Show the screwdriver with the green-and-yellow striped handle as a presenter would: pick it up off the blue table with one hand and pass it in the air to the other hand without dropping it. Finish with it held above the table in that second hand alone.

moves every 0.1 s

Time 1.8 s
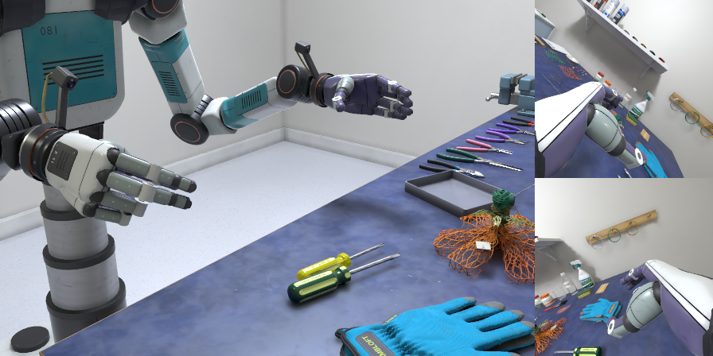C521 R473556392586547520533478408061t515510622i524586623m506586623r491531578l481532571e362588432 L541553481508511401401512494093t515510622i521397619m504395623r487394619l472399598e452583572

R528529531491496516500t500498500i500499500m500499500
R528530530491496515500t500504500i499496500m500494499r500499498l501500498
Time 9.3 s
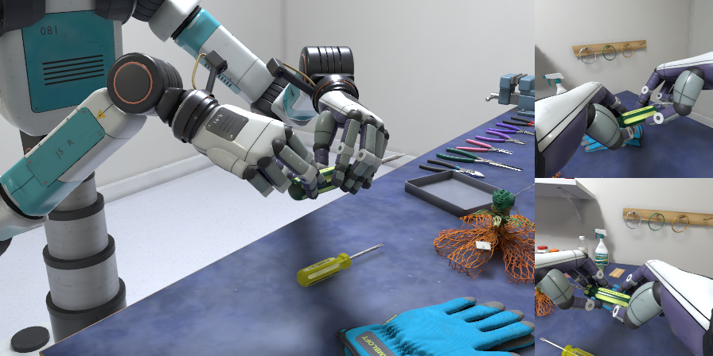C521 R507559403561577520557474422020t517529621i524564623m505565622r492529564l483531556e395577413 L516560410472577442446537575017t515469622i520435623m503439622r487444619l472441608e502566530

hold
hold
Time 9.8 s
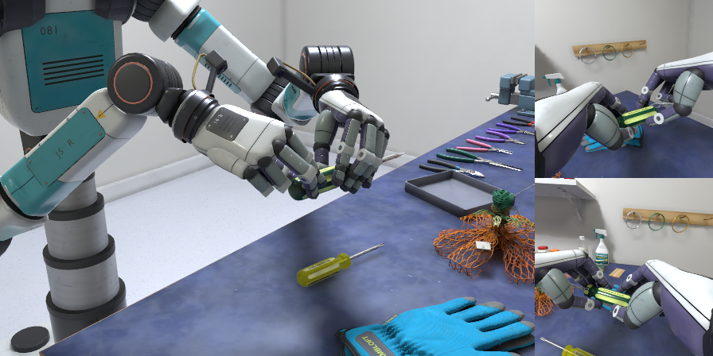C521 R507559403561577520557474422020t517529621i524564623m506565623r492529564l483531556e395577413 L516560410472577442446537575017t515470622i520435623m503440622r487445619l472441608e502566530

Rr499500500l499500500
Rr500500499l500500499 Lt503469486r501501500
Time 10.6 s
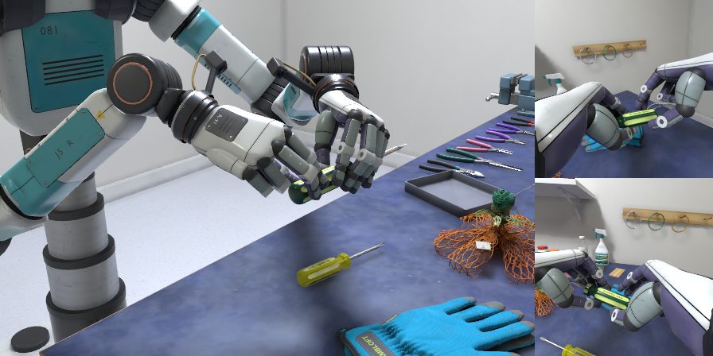C521 R507559403561577520557474422031t517523622i524569623m506570623r492528564l482531556e395577413 L516560410473577442446538575016t512469622i521436623m504440622r488445619l472441608e502566530

R498497500t499498500i500504500m500503500r499501509l500501510
R495494499t498494500i500508500m501507500r499501507l500500507
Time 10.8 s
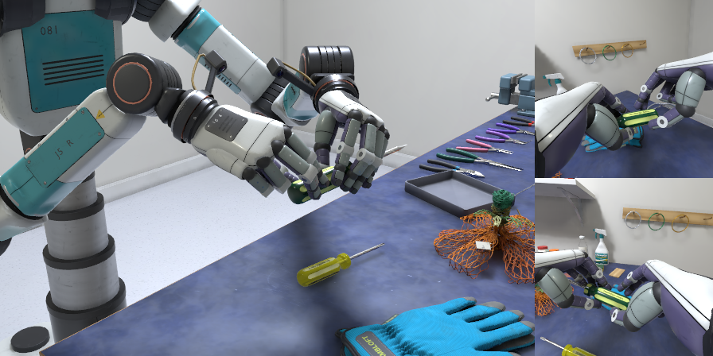C521 R507559403561577520557474422032t517523622i524570623m506571623r492529569l482530561e395577413 L516560410473577442446538575017t513470622i521436623m504439622r488444619l472441608e502566530

R489490497t499491500i500510500m501510500l501500506 Lt506477491r500501499
R483487495i500508500r500501503l500500505
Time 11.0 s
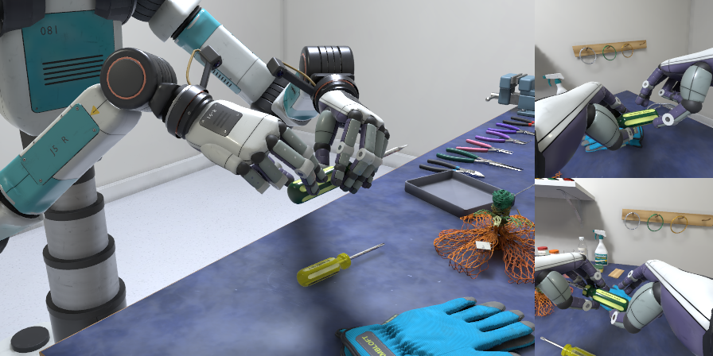C521 R505557403561577520557474422043t516519622i524577623m506576623r491529573l482531565e394576412 L516560410473577442446538575017t513470622i521436623m504439622r488444619l472441608e502566530

R474485491r500501503
R466484488m500502500r500501503
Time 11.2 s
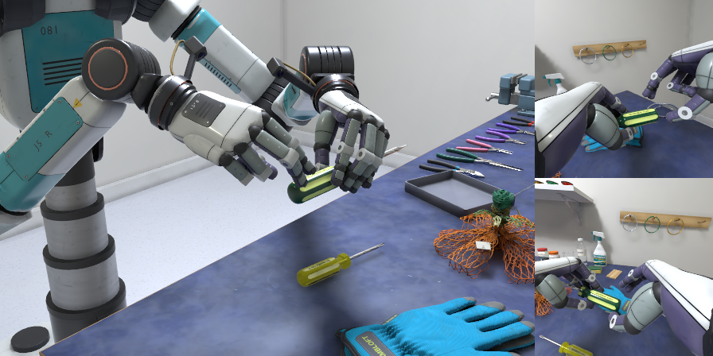C521 R499554401561577520557474422050t516515622i524580623m507580623r491530575l482530567e391576410 L516560410473577442446538575017t514470622i521436623m504439622r488444618l472441608e502566530

R461486486r500501502l501501502
R459490486r500501502
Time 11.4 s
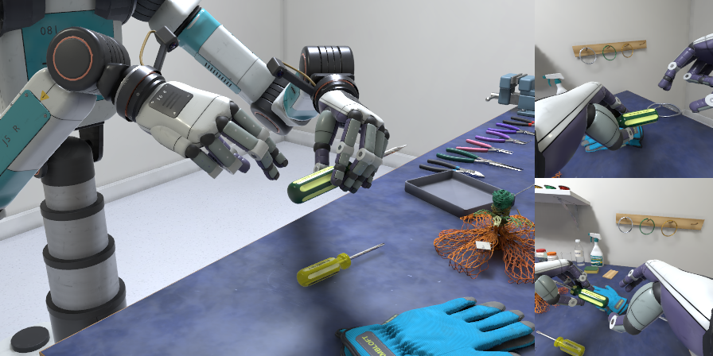C521 R491550398561577520557474422051t516515622i524581623m507581623r491531577l482531568e384575407 L516560410473577442446538575017t514470622i521436623m504439622r488445618l472441608e502566530

R459492486l500501502
R459494486
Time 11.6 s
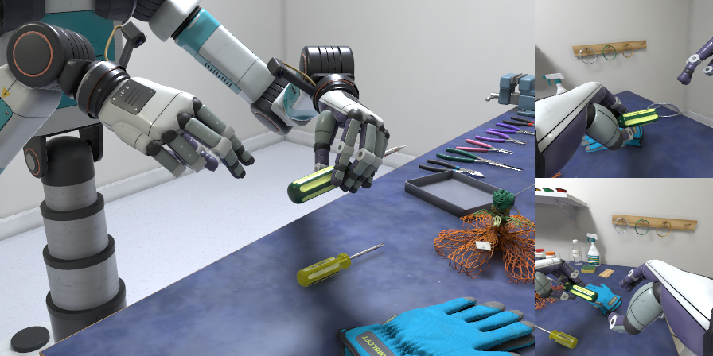C521 R482549394561577519557474422051t515515622i524581623m507581623r491531578l482531569e376574405 L516560410473577442446538575017t514470622i521436623m504439622r488445618l472441608e502566530

R463496487l500501501
R471498490l500501501
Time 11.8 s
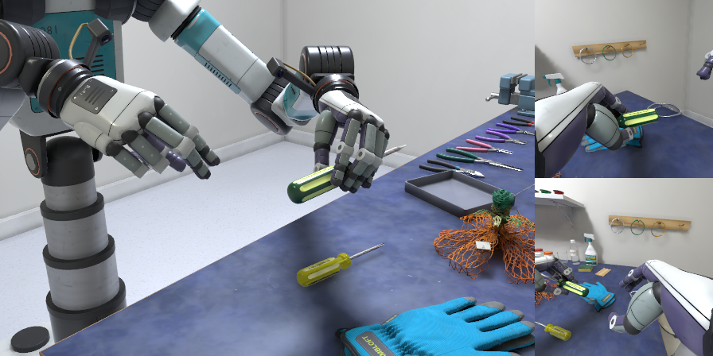C521 R473548391561577520557474422051t515515622i524581623m507581623r491531578l482532570e368573404 L516560410473577442446538575017t514470622i521436623m504439622r488445618l472441608e502566530

R483499494
R493500498 Lt507477491
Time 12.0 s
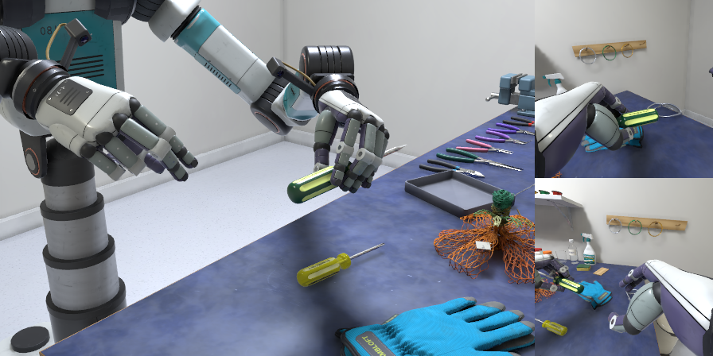C521 R469548390561577520557474422051t515515622i524581623m507581623r491531579l482532570e363572404 L516560410473577442446538575017t514470622i521436623m504439622r488445618l472441608e502566530

hold
hold
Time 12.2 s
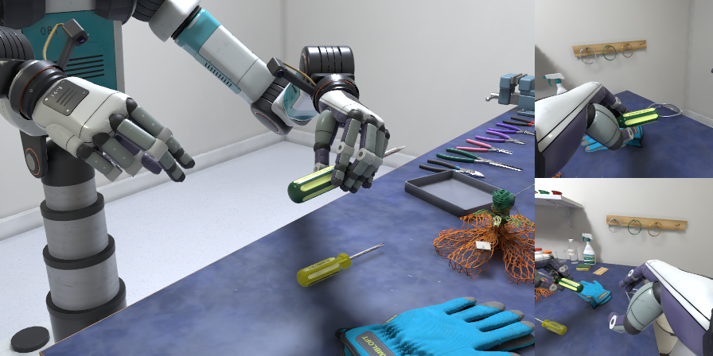C521 R469548390561577520557474422051t515515622i524581623m507581623r491531579l482532570e363572404 L516560410473577442446538575017t515470622i521436623m504440622r488445618l472441608e502566530

hold
hold
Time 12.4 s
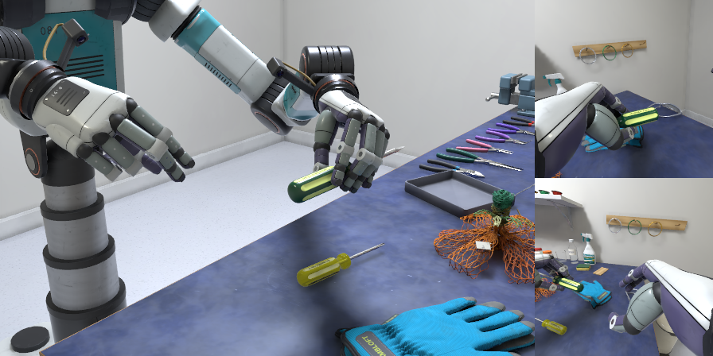C521 R469548390561577520557474422051t515515622i524581623m507581623r491531579l482532570e363572404 L516560410473577442446538575017t515470622i521436623m504440622r488445618l472441608e502566530

hold
hold
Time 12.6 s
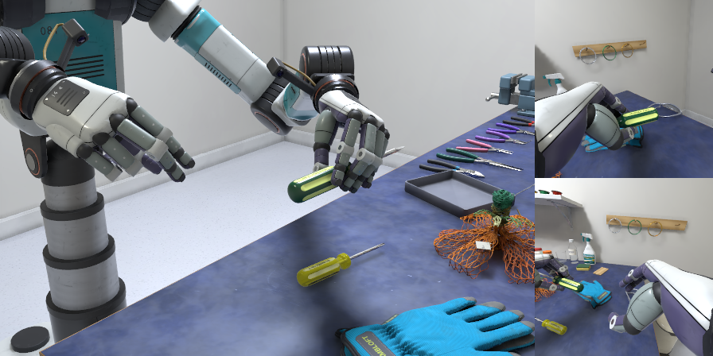C521 R469548390561577520557474422051t515515622i524581623m507581623r491531579l482532570e363572404 L516560410473577442446538575017t515470622i521436623m504440622r488445618l472441608e502566530

hold
hold
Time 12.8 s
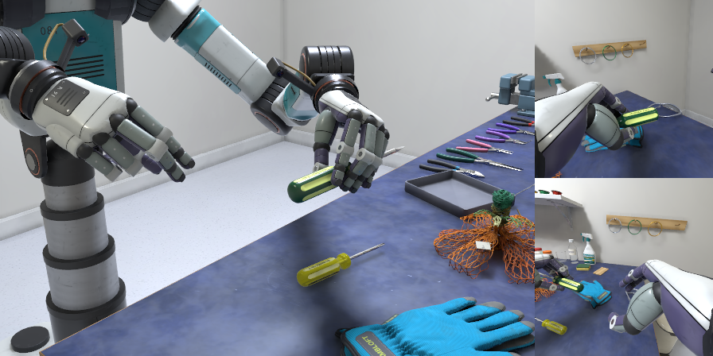C521 R469548390561577520557474422051t515515622i524581623m507581623r491531579l482532570e363572404 L516560410473577442446538575017t515470622i521436623m504440622r488445618l472441608e502566530

hold
hold
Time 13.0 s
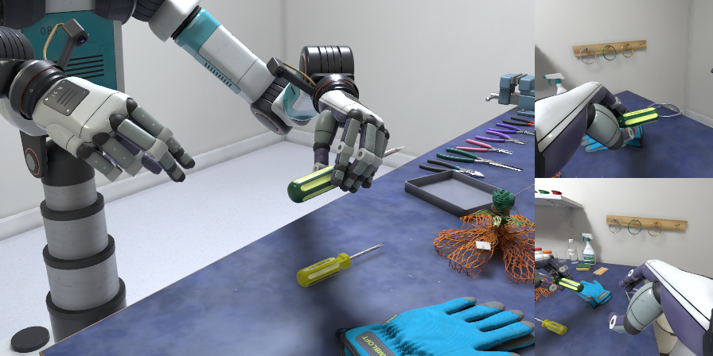C521 R469548390561577520557474422051t515515622i524581623m507581623r491531579l482532570e363572404 L516560410473577442446538575017t515470622i521436623m504440622r488445618l472441608e502566530

hold
hold
hold
hold
hold
hold
hold
hold
hold
hold
Lm500502499
hold
hold
hold
hold
hold
hold
hold
hold
hold
hold
hold
hold
hold
hold
hold
hold
hold
hold
hold
hold
hold
hold
hold
hold
hold
hold
hold
Li499516496m500501500
hold
hold
hold
hold
hold
hold
hold
hold
hold
hold
hold
hold
hold
hold
hold
hold
hold
hold
hold
hold
hold
hold
hold
hold
hold
hold
hold
hold
hold
hold
hold
hold
hold
hold
hold
hold
hold
hold
hold
hold
hold
hold
hold
hold
hold
hold
hold
hold
hold
hold
hold
Lt506478492i499517496
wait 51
done
